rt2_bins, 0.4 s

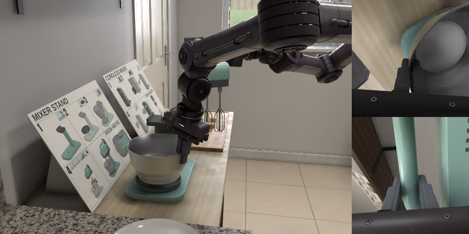R 574 59 403, 79 60 12, 8 8 -99, 23. L 544 288 128, 18 -4 -98, 95 -26 18, 3. Base. Camera 167 1086 530, 42 -85 -31, -90 -44 0

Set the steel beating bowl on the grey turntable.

0 128 129 128 128 128 128 254 135 119 119 128 128 128 254 128 128 128
